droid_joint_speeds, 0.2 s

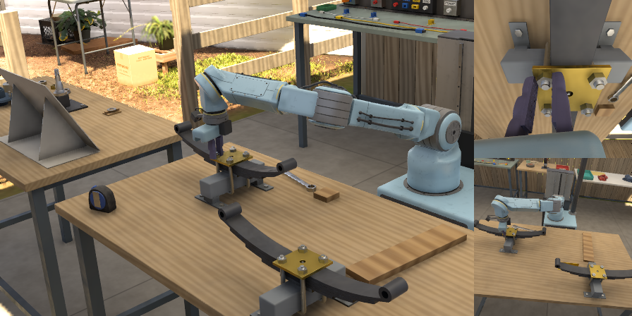R joints 1 68 -87 71 30 116 147, 570 -338 123, 0 0 -100, -98 -21 0, 19. Torso joints 476. Camera 1645 1115 824, -57 -73 -37, -77 64 -7

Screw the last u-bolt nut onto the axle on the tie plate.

[0.00, 0.00, 0.00, 0.00, 0.00, 0.00, 0.00, 0.62, 0.000]
